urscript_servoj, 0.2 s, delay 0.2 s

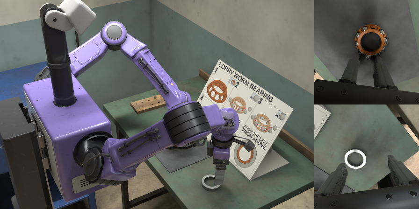R joints 148 36 20 114 110 64 56, 461 -253 964, 0 0 -100, -59 -81 0, 87. L joints 119 6 46 96 -42 -61 -42, 465 14 884, 1 0 -100, 81 -58 1, 32. Torso joints 745. Base. Camera -204 -1033 1911, 40 73 -56, 87 -49 -1
servoj([2.5852, 0.6218, 0.3539, 1.9895, 1.9267, 1.1207, 0.9687]) # right
rq_move(20) # right
servoj([2.0849, 0.1083, 0.8084, 1.6812, -0.7255, -1.0602, -0.7374]) # left
rq_move(167) # left
set_torso([0.745])
set_base([0.000, 0.000, 0.0000])

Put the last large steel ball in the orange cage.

servoj([2.5863, 0.6219, 0.3539, 1.9906, 1.9265, 1.1206, 0.9696]) # right
servoj([2.1204, 0.1329, 0.8201, 1.6977, -0.6949, -1.0915, -0.7448]) # left
